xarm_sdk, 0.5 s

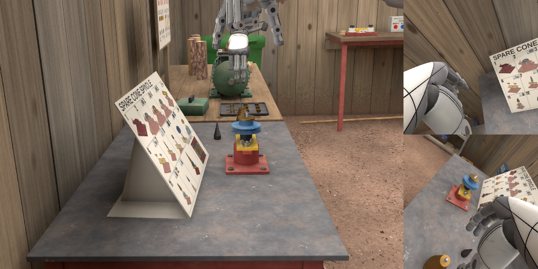R 614 -411 201, 0 0 -100, 17 99 0, 57, tips 13 14 134, 25 88 135, 6 88 136, -11 43 71. L 626 288 391, 2 -9 -100, -97 -26 0, 72, tips 9 9 133, 16 -111 134, 6 -47 80, -11 -44 72. Base. Camera 665 1177 474, 6 -96 -29, -100 -5 -3
right.set_servo_cartesian([614.2, -410.6, 201.3, 179.9, -0.1, 170.4])
right.set_gripper_position(471)
right.move_thumb(12.6, 14.3, 134.3)
right.move_index(25.5, 87.8, 135.5)
right.move_middle(6.5, 88.1, 135.6)
right.move_ring(-10.7, 43.2, 71.4)
left.set_servo_cartesian([626.1, 287.8, 390.7, 179.8, -5.2, -75.0])
left.set_gripper_position(590)
left.move_thumb(8.9, 8.9, 133.1)
left.move_index(16.1, -111.4, 134.2)
left.move_middle(6.4, -47.2, 80.2)
left.move_ring(-10.8, -43.5, 71.5)
base.move(0.0, 0.0, 0.0)

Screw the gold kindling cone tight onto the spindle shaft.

right.set_servo_cartesian([614.4, -410.5, 129.6, 180.0, 0.0, 170.5])
right.set_gripper_position(491)
right.move_thumb(12.6, 12.7, 134.3)
right.move_index(25.4, 89.0, 135.5)
right.move_middle(6.5, 89.2, 135.6)
right.move_ring(-10.7, 43.4, 71.0)
left.set_servo_cartesian([628.6, 150.4, 311.8, 179.9, -22.8, -90.0])
left.set_gripper_position(592)
left.move_thumb(8.8, 9.0, 133.1)
left.move_index(16.0, -112.4, 134.4)
left.move_middle(6.4, -47.2, 80.1)
left.move_ring(-10.8, -43.2, 70.9)
